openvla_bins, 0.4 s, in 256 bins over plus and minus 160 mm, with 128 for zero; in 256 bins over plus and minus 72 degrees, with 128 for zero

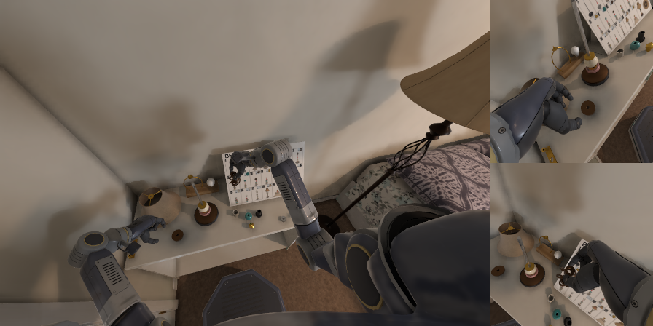R -44 43 641, -33 72 61, -44 -69 57, 9, tips 15 31 124, 16 64 126, 7 45 63, -10 43 56, -22 42 51. L -344 283 660, 20 65 73, -20 76 -62, 26, tips 15 -18 124, 15 -76 126, 6 -44 74, -10 -40 66, -21 -39 60. Base. Camera 831, 0 -64 -77

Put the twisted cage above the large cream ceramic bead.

62 108 96 128 131 130 0 128 128 128 128 128 128 128 128 128 128 128 128 128 128 128 128 128 128 128 128 128 70 128 128 128 128 128 128 128 128 128 128 128 128 128 128 128 128 128 128
